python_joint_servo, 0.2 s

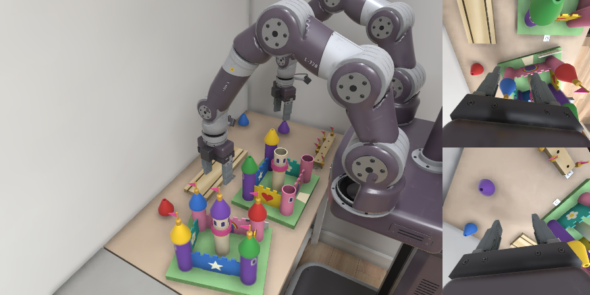R joints 15 25 33 94 1 28 -66, 428 -285 163, 0 1 -100, -77 63 0, 65. L joints -2 22 30 95 0 33 82, 441 179 190, -1 0 -100, -99 16 1, 65. Torso joints 746. Base. Camera 62 745 784, 44 -68 -59, -86 -52 -3
right.servo_j([0.260, 0.431, 0.576, 1.638, 0.017, 0.495, -1.160])
right.gripper.move(0.065)
left.servo_j([-0.026, 0.390, 0.532, 1.658, -0.007, 0.568, 1.440])
left.gripper.move(0.065)
torso.move(0.746)
base.move(0.000, 0.000, 0.000)

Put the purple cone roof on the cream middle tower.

right.servo_j([0.361, 0.556, 0.567, 1.528, 0.001, 0.482, -1.246])
left.servo_j([-0.027, 0.391, 0.531, 1.658, -0.009, 0.569, 1.441])
